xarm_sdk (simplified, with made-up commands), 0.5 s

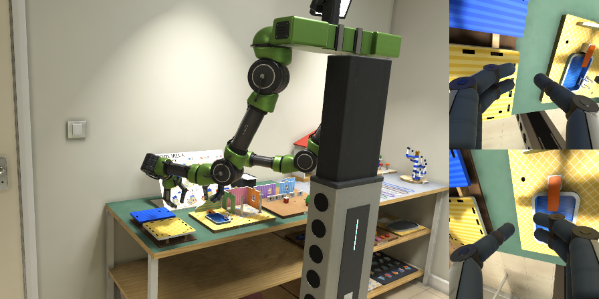R 515 155 116, 0 35 -94, -1 -94 -35, 24, tips 0 -21 146, 12 20 146, -12 20 147. L 518 325 119, 7 -30 -95, 6 -95 31, 24, tips 0 21 145, 12 -20 146, -12 -19 146. Base. Camera -919 1075 680, 81 -56 -19, -56 -83 5
right.set_servo_cartesian([514.7, 155.0, 116.1, -159.8, 0.4, -0.3])
right.set_gripper_position(159)
right.move_thumb(0.0, -20.9, 145.6)
right.move_index(11.5, 19.8, 146.3)
right.move_middle(-11.5, 19.9, 146.6)
left.set_servo_cartesian([517.9, 325.4, 118.8, 162.0, -2.9, 4.3])
left.set_gripper_position(160)
left.move_thumb(0.0, 21.2, 145.3)
left.move_index(11.5, -19.7, 146.1)
left.move_middle(-11.5, -19.5, 146.2)
base.move(0.0, 0.0, 0.0)

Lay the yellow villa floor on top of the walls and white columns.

right.set_servo_cartesian([512.9, 160.7, 116.2, -160.1, 0.3, -0.3])
right.set_gripper_position(158)
right.move_thumb(0.0, -21.1, 145.7)
right.move_index(11.5, 19.5, 146.3)
right.move_middle(-11.5, 20.1, 146.7)
left.set_servo_cartesian([516.0, 331.0, 117.7, 161.6, -3.0, 4.3])
left.set_gripper_position(162)
left.move_thumb(0.0, 21.6, 145.2)
left.move_index(11.5, -19.8, 146.1)
left.move_middle(-11.5, -19.6, 146.2)
base.move(-49.0, 115.7, -0.1)
